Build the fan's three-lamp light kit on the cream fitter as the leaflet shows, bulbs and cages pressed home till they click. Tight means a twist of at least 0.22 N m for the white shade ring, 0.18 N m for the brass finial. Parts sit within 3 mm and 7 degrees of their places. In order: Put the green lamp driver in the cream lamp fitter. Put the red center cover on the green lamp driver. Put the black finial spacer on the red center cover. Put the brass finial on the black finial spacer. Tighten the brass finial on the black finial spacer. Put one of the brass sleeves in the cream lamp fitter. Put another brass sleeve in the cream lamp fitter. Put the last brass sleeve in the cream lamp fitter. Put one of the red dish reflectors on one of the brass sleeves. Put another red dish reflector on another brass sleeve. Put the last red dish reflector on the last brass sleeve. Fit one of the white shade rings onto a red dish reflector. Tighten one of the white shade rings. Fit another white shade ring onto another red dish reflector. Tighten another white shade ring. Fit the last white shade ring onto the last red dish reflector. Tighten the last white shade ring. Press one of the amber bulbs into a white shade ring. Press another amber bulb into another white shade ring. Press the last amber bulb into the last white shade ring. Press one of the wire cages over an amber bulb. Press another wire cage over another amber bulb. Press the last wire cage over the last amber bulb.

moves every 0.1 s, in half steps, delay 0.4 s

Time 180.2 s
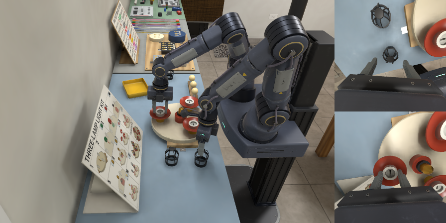C537 R496690497500600500599500484042e561587494 L540688439500600500533500594074e580565420

R503500501500612500500
R503500501500612500500e510540469
R503500501500588500500
R503500501500542500500e504522485
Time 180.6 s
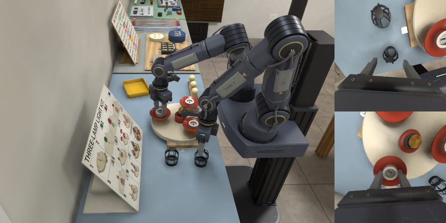C537 R496690497500600500556500417042e564593486 L540688439500600500533500594074e580565420

hold
hold
R503500501500500500513
hold
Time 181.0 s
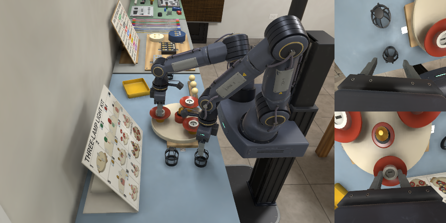C537 R496690497500600500491500400042e566600481 L540688439500600500533500594074e580565420

hold
hold
hold
hold
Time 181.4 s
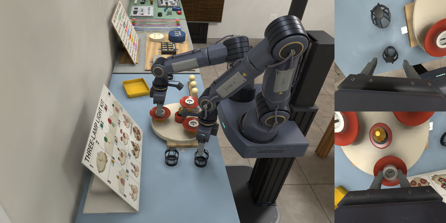C537 R496690497500600500489500401042e567601480 L540688439500600500533500594074e580565420

R502498503500492500500
R501498502500454500500
R501500502500414500500
R501500502500394500500e490472524
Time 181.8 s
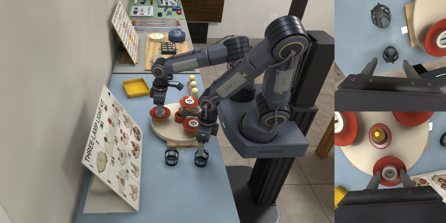C537 R496690497500600500489500401055e567602480 L540688439500600500533500594074e580565420

R502498503500386500500
R503498501500388500500
R501498502500388500500e486470529
R501498502500388500500
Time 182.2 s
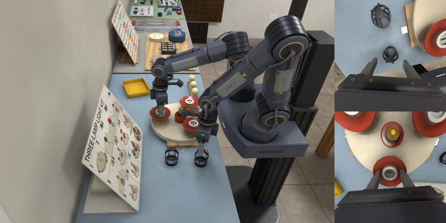C537 R496690497500600500530500405055e566599482 L540688439500600500533500594074e580565420

R501498502500386500500
R502498503500386500500
R502498503500388500500e484474537
R501498502499386498500
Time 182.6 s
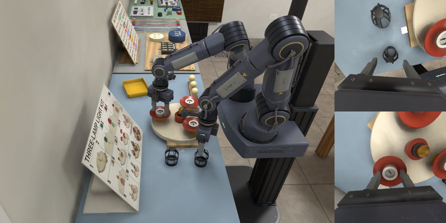C537 R496690497500600501590500455055e563592488 L540688439500600500533500594074e580565420

R503498501499388498500
R501498502498390501500
R501498502498388501500e483482538
R501498502500388500500
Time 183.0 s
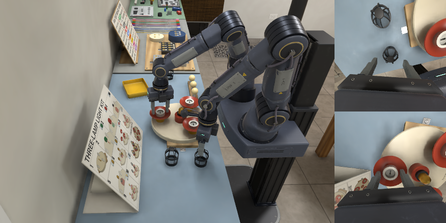C537 R496690497500600501593500536055e560586496 L540688439500600500533500594074e580565420

R501498502500388500500
R502500503500390500500
R502500503500388500500
R503498501500388500500
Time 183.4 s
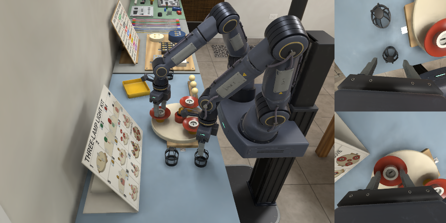C537 R496690497500600500548500588055e556581505 L540688439500600500533500594074e580565420

R503498501500388500500
R501498502500388500500e480496535
R501498502500388500500
R501498502498388501500
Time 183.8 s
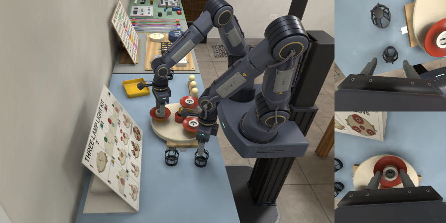C537 R496690497500600500459500591055e552578514 L540688439500600500533500594074e580565420

R501500502498388501500
R501500502500388500500
R503498501500390500500
R503498501500388500500e483506531
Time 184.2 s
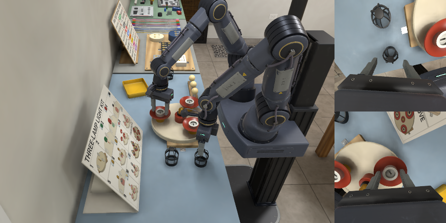C537 R496690497500600500410500543055e547577522 L540688439500600500533500594074e580565420

R501498502500388500500
R501498502500388500500
R501498502500390500500
R501500502498386501500
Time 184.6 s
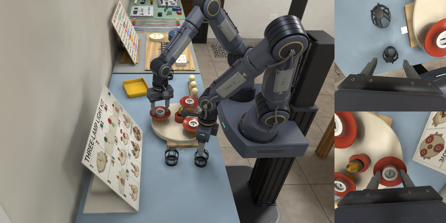C537 R496690497500600500411500455055e542578531 L540688439500600500533500594074e580565420

R503500501498394501500
R503498501500434500500
R503498501
hold
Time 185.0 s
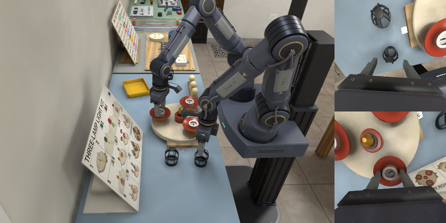C537 R496690497500600500472500404055e539580538 L540688439500600500533500594074e580565420

hold
R501498502500500500476
hold
hold
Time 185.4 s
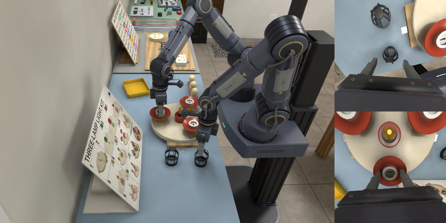C537 R496690497500600500512500401055e536582543 L540688439500600500533500594074e580565420

hold
hold
hold
R503500501498526501500
R503500501498568501500e515490475
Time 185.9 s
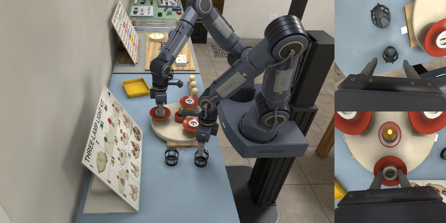C537 R496690497500600501512500401042e536582543 L540688439500600500533500594074e580565420

R503500501498600501500
R503500501498612501500
R503500501500612500500
R502500499500612500500
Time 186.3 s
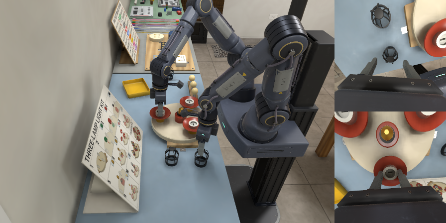C537 R496690497500600500499500400042e536582542 L540688439500600500533500594074e580565420

R502500499500612500500
R502500499500612500500e521494457
R502500499501614502500
R502500499501614502500
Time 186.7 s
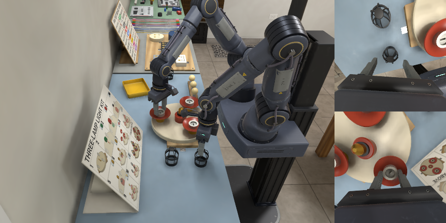C537 R496690497500600500428501431042e540579535 L540688439500600500533500594074e580565420

R502500499500612500500
R502500499499612503500
R500500500501614502500
R500500500501612502500e522506451
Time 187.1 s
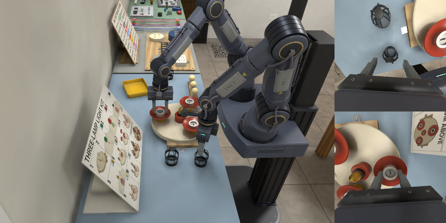C537 R496690497501600501400501505042e545578527 L540688439500600500533500594074e580565420

R500500500501612502500
R500500500501614502500
R500500500501616502500
R500500500501614502500
